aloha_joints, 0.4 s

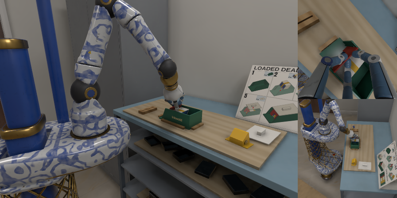R joints -20 15 -38 133 74 45 -29, 471 32 89, 40 46 -79, 70 -72 -6, 11, tips 0 -8 147, 19 11 147, -8 6 146. Torso joints 511. Base. Camera 77 -727 370, 30 91 -28, 95 -32 -2
[-0.350, 0.264, -0.670, 2.322, 1.294, 0.787, -0.512, 0.07, 0.000, -0.008, 0.147, 0.019, 0.011, 0.147, -0.008, 0.006, 0.146, 0.511, 0.000, 0.000, 0.000]

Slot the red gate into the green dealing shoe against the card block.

[-0.350, 0.265, -0.669, 2.321, 1.294, 0.786, -0.510, 0.12, 0.000, -0.013, 0.145, 0.019, 0.011, 0.147, -0.013, 0.009, 0.146, 0.511, 0.000, 0.000, 0.000]
